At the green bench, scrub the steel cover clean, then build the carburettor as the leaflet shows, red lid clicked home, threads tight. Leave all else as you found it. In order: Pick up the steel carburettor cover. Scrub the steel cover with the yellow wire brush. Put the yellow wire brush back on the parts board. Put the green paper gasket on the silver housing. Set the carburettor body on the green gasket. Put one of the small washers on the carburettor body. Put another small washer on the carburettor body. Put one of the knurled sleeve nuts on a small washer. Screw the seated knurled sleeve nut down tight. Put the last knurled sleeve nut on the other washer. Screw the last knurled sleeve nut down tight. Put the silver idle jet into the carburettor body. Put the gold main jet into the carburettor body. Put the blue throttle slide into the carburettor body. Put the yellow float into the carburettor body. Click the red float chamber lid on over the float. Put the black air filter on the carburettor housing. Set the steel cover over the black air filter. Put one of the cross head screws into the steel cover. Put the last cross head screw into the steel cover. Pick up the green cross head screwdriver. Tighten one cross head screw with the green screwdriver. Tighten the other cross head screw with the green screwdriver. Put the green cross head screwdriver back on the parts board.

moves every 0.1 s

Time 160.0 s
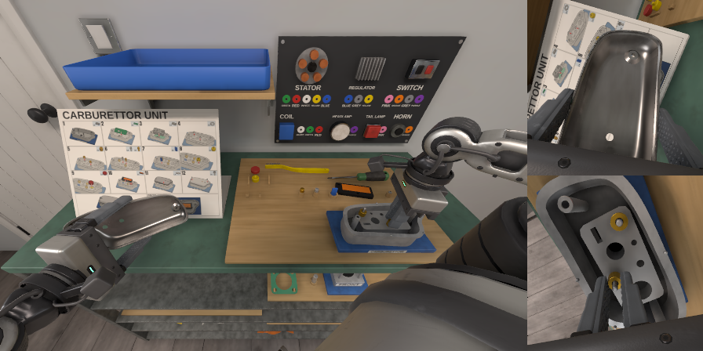C540 R576592320499600500530501595014e620532263 L436578312518520596511597477089e380530218 E467540

R500500500500542500500e500503499
R500500500500542500500
R500500500500543500500e499502501
R500500500499543500500
R500500500499542500500e500504500
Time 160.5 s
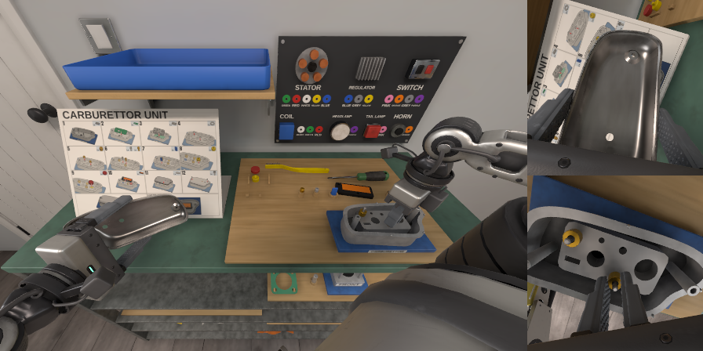C540 R576592320499600500588501547014e620532262 L436577312519520596511597477089e380530218 E467540

R500500500500542499500
R500500500500542499500
R500500500500542500500e500503499
R500500500500542500500
R500500500500542500500
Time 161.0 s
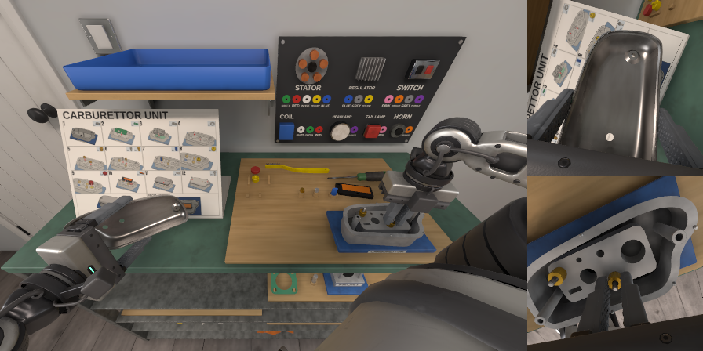C540 R576592320500600500596500473014e620534262 L437578312519520596511597477089e380530218 E467540

R500500500499542500500e500501501
R500500500499542500500
R500500500500542500500e500503499
R500500500500543500500
R500500500500537500500e499505500
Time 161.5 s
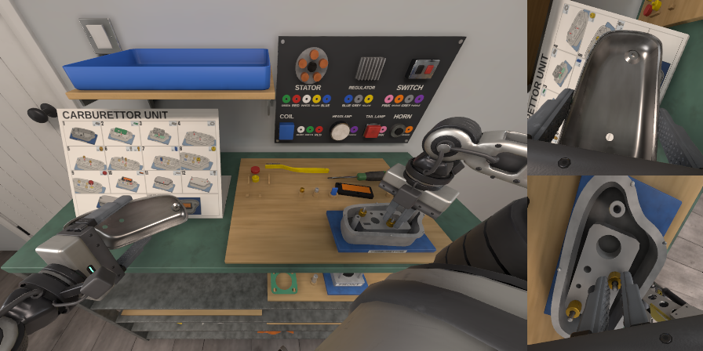C540 R576592320499600500558500418014e620534262 L436577312518520596511597477089e379530218 E467540

R500500500500495500500 L500500500
hold
hold
hold
hold
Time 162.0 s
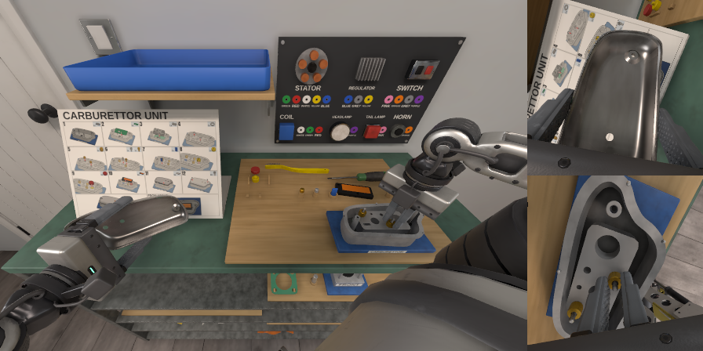C540 R576592320499600500555500416014e620534262 L436578312518520596511597477089e380530218 E467540

R500500500500509500500
R500500500500519499500
R500500500500524499500
R500500500500525500500e500504499
R500500500500524500500
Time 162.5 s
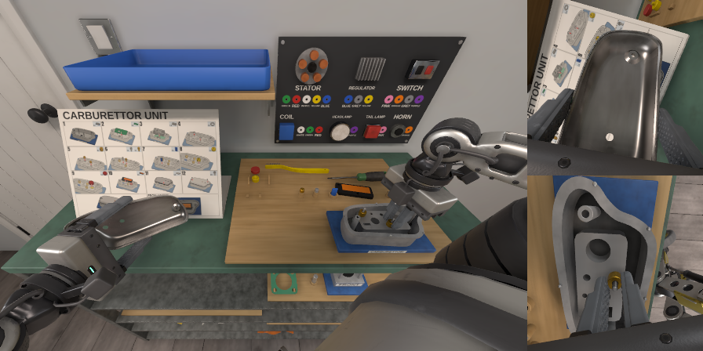C540 R576592320500600500528500404015e620534262 L436578312518520596511597477089e380530218 E467540

R500500500500522500500
R500500500500514500500
R500500500500506500500
hold
hold
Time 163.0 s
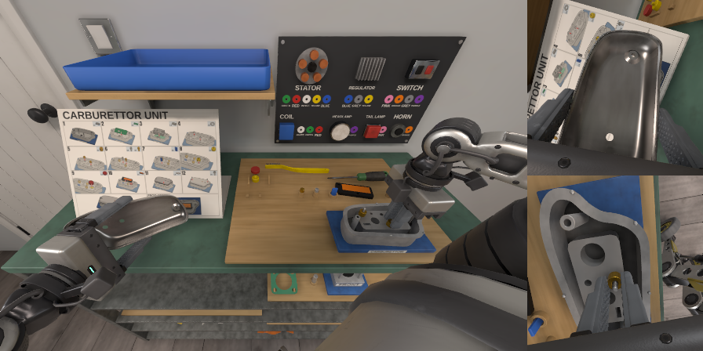C540 R576592320500600500507500400014e620535262 L436578312519520596511597477089e380530218 E467540

R500500500500500500510
hold
hold
hold
R500498500
R500489500
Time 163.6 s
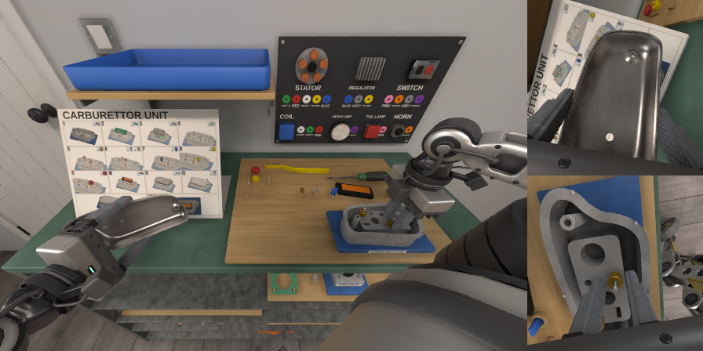C540 R576592320500600500507500400024e620535262 L436578312518520596511597477089e380530218 E467540

R498480502500498500500
R487479512500491500500e499501523
R475483525500482500500e497500544
R465489537500473500500e490497562
R459496542500469500500
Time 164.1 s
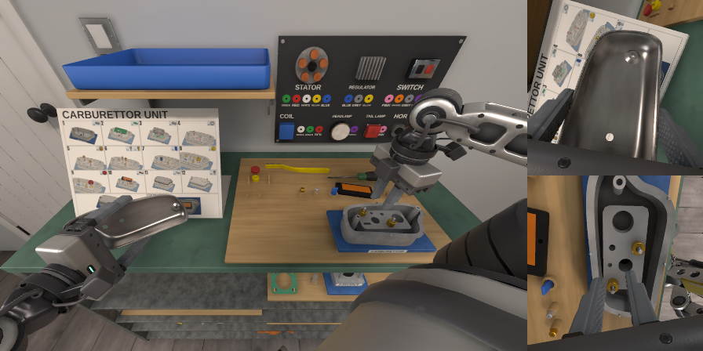C540 R567582329500600500530500405024e618534279 L437577312518520596511597477089e379530218 E467540

R457505545500467500500
R458514544500467500500
R462523541501468500500
R466527536501470500500
R475524527501477500500
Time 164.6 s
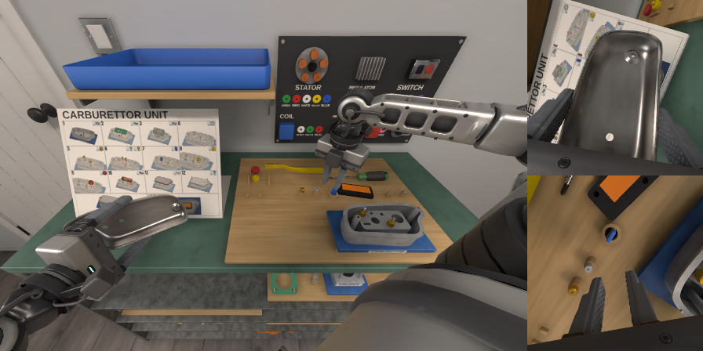C540 R548589349500600500575500433024e604531309 L436577312518520596511597477089e380530218 E467540

R484518518501485500500
R493510509501492501500
R497504504
R500501501500499500500
R500501500
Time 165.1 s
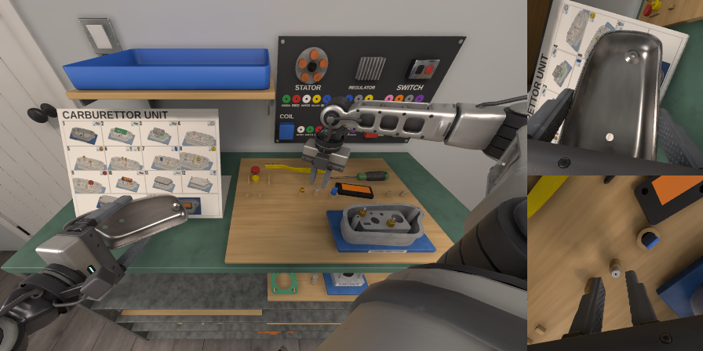C540 R541595356500600500587500450024e599532314 L436577312519520596511597477089e379530218 E467540

hold
hold
R501506500
R502511500
R502513500
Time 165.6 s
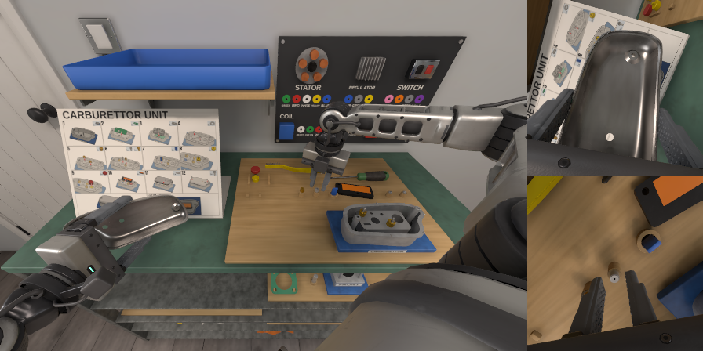C540 R542598356500600500587500450024e599532314 L436577312519520596511597477089e380530218 E467540

R500511501
R500507500
hold
hold
hold
R500500500500501500495
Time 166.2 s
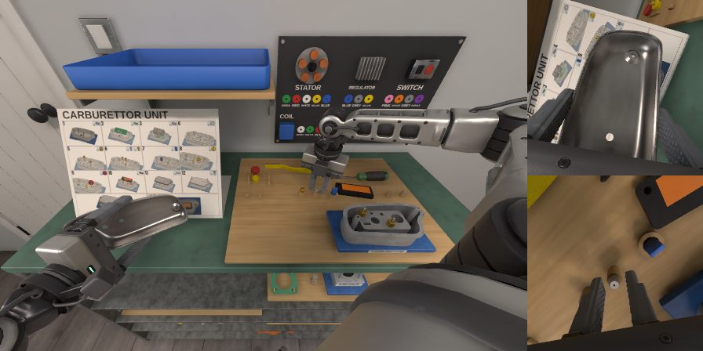C540 R542601356500600500587500450024e599532314 L436577312518520596511597477089e380530218 E467540

hold
R500500500500500500495
hold
R500500500500500500495
hold
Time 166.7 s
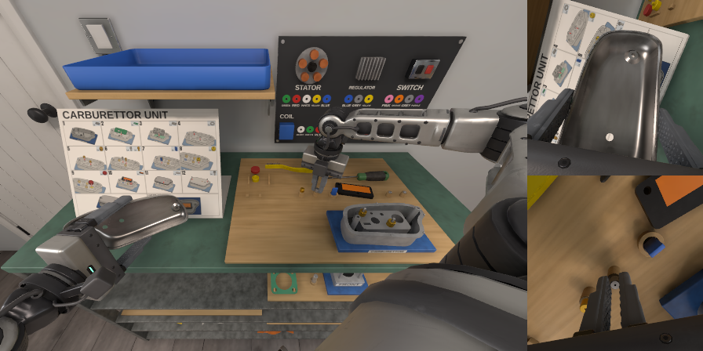C540 R542601356500600500586500450011e599532314 L436577312518520596511597477089e380530218 E467540

R500500500500500500497
hold
R500495500
R500486500
R501477499
R503472498500498500500
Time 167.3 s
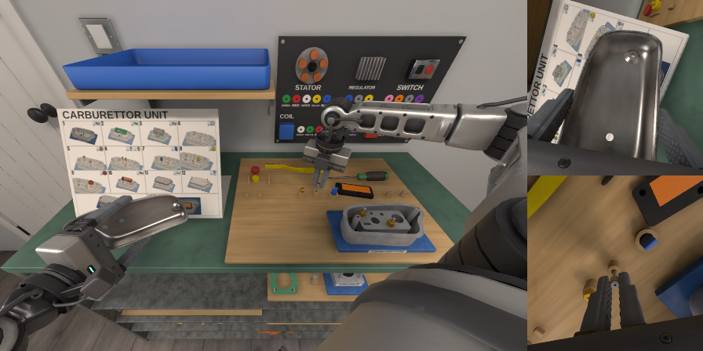C540 R542596356500600500586500450010e600532314 L436577312519520596511597477089e380530218 E467540

R510472490500494500500
R522473477500487500500
R532476468500482500500
R537479463500480500500e529503455
R537484462499480500500e526508451 Le499501499
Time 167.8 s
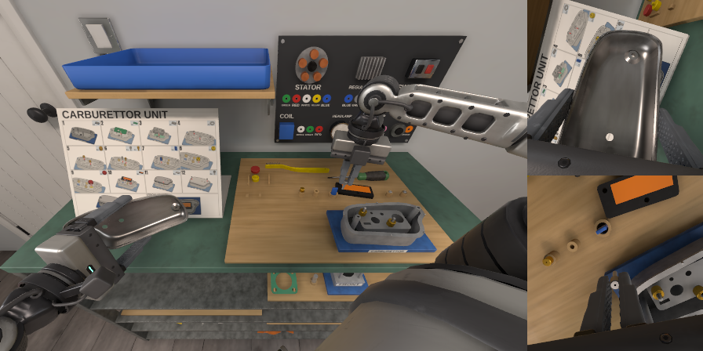C540 R556580342500600501597500475010e611530299 L436577312519520596511597477089e380530218 E467540

R536490463499480500500e523509449
R531498468499483500500e518507453
R525507474499487500500e512505460
R516514483499492500500
R507517493500496500500
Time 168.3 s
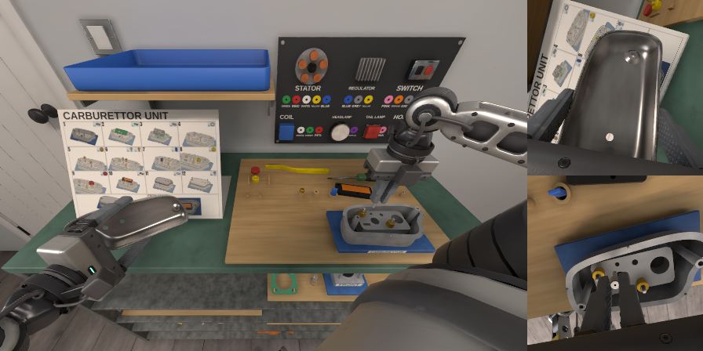C540 R569583329499600500600501498010e619535277 L436578312518520596511597477089e379531218 E467540

R502515499
R500509500
hold
R500501500
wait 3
R500503501
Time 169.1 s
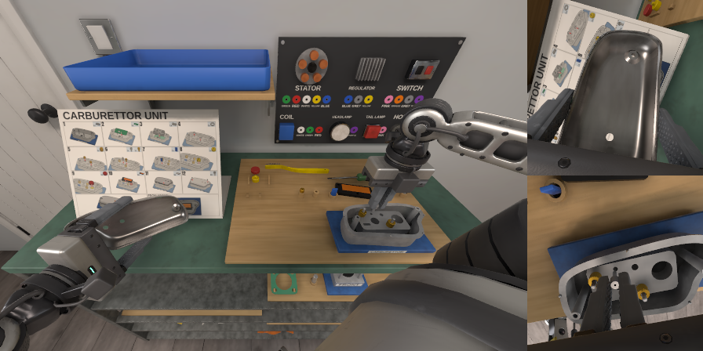C540 R569587328499600500600501500010e619534276 L436578312519520596511597477089e380531218 E467540

R501506501500500499500
R501508501
R500509500
R500512500
R500513500
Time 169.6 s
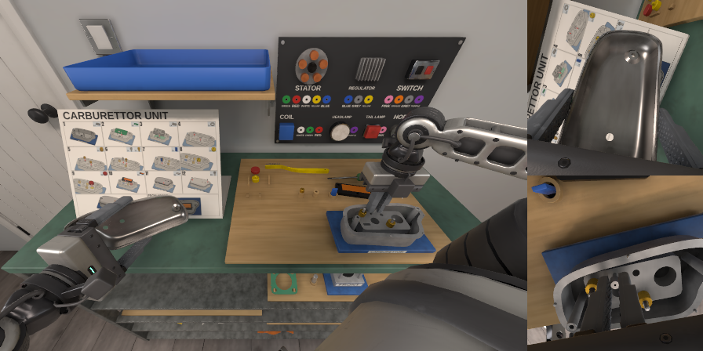C540 R569592329500600500600500500010e619534276 L436578312519520596511597477089e380531218 E467540

R500508501
R500503500
hold
hold
R500500500500500500506
hold
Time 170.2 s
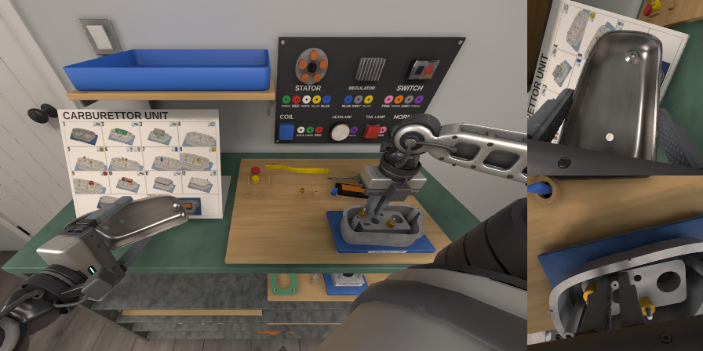C540 R569594329500600500600500500016e619534277 L436578312518520596511597477089e380531218 E467540

hold
hold
R500494500
R500484500e500505499
R495478503
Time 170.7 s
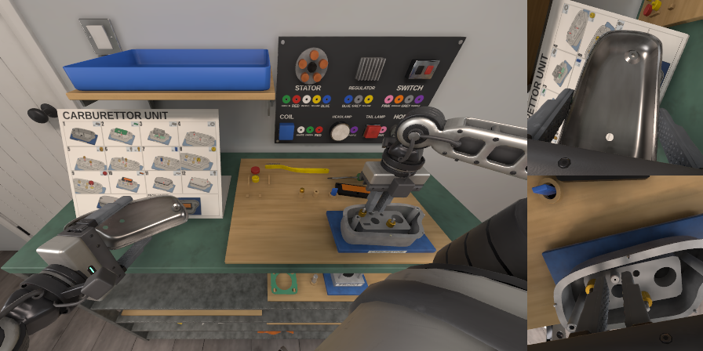C540 R569589329500600500600500500016e619534276 L436578312519520596511597477089e380530218 E467540

R488478509
R475486518
R460496528
R452505534
R449512536
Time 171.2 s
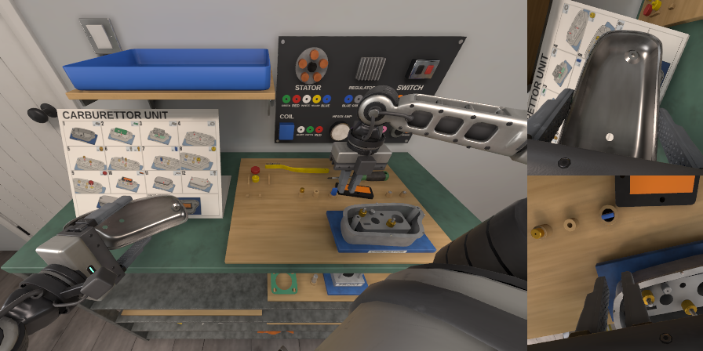C540 R551586342500600500600500500016e612532297 L436578312518520596511597477089e380530218 E467540

R451517534
R454520532
R462519527
R473515520
R485510512
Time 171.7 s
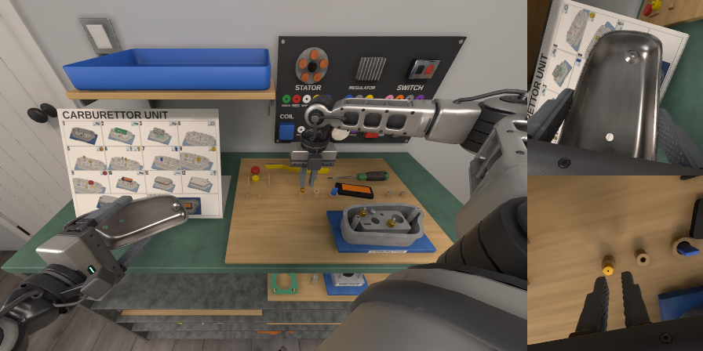C540 R531595355500600499600499500016e594531319 L437578312518520596511597477089e380530218 E467540

R493505505
R498502502
hold
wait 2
R500505500500500500510
R500511499
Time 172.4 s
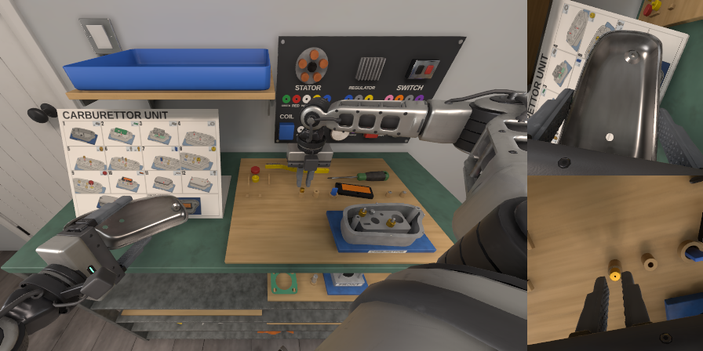C540 R530596356500600500600500500026e592532321 L436578312518520596511597477089e380530218 E467540

R500513499
R501511500e500499501
R500507500
R500502500
hold
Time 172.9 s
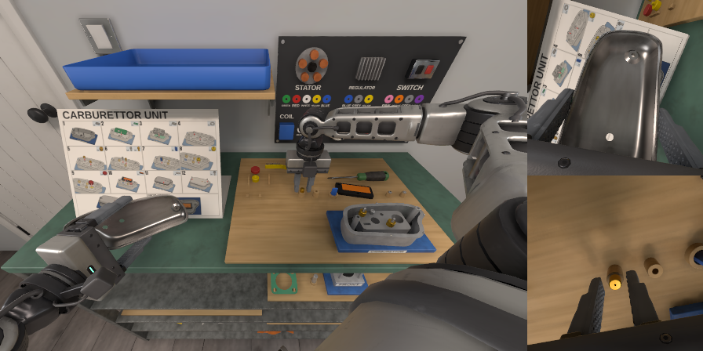C540 R530601356500600500600500500026e592532321 L436578312518520596511597477089e380530218 E467540

hold
hold
R500500500500500501495
hold
R500500500500500500495
hold
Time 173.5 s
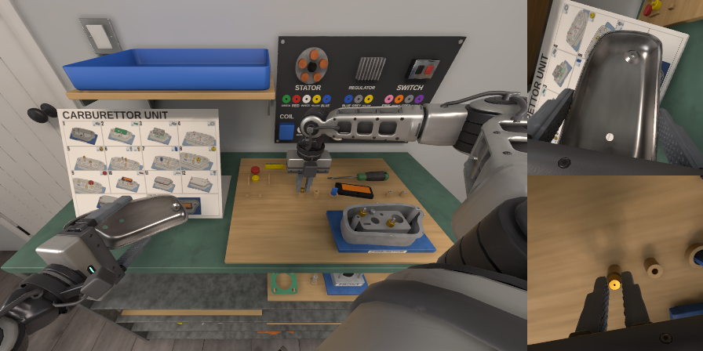C540 R530601356500600500600500500016e592532321 L436578312518520596511597477089e379530218 E467540

R500500500500500500495
hold
R500500500500500500496
hold
R500498500
R500490500
R501481500
